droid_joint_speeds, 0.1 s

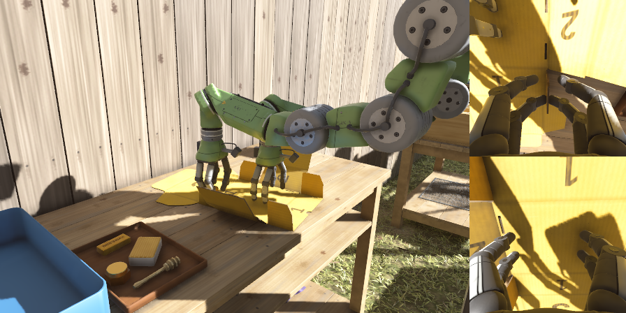R joints -23 -1 44 62 131 134 63, 491 -27 26, 0 0 -100, -1 100 0, 103, tips 18 -60 147, 18 59 147, -18 59 147, -18 -59 147. L joints -8 15 48 37 45 -127 -37, 594 124 65, 0 0 -100, -1 100 0, 29, tips 19 23 147, 18 -23 146, -18 -7 143, -18 7 143. Torso joints 711. Base. Camera 30 887 480, 51 -80 -32, -84 -54 0

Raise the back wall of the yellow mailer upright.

[0.00, 0.06, -0.20, 0.01, 0.15, -0.23, 0.15, 0.18, 0.000, 0.000, 0.000, 0.000, 0.000, 0.000, 0.000, 0.000, 0.000, 0.000, 0.000, 0.000, 0.01, -0.01, -0.01, 0.01, -0.01, 0.01, -0.02, 0.77, 0.000, 0.000, 0.000, 0.000, 0.000, 0.000, 0.000, 0.000, 0.000, 0.000, 0.000, 0.000, 0.000, 0.000, 0.000, 0.00]
